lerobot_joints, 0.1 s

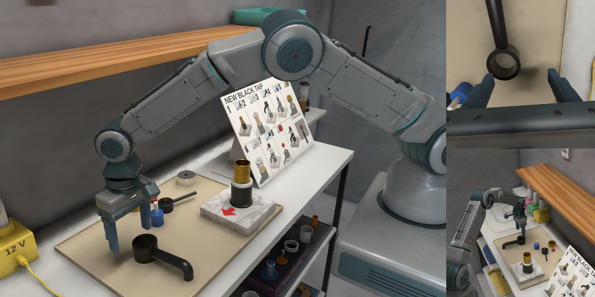R joints -46 54 -12 74 12 54 32, 551 397 883, 1 0 -100, 0 100 0, 79. Torso joints 538. Base. Camera 38 789 1378, 52 -74 -43, -82 -57 0
{"j1.pos": -46.0, "j2.pos": 53.7, "j3.pos": -12.1, "j4.pos": 73.7, "j5.pos": 11.7, "j6.pos": 53.7, "j7.pos": 31.9, "grip.pos": 71, "t1.pos": 538.2, "forward.pos": 0.0, "left.pos": 0.0, "turn_left.pos": 0.0}

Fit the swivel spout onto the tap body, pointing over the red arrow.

{"j1.pos": -45.3, "j2.pos": 51.8, "j3.pos": -11.9, "j4.pos": 79.5, "j5.pos": 11.7, "j6.pos": 49.8, "j7.pos": 30.4, "grip.pos": 71, "t1.pos": 538.1, "forward.pos": -0.1, "left.pos": 0.0, "turn_left.pos": 0.0}
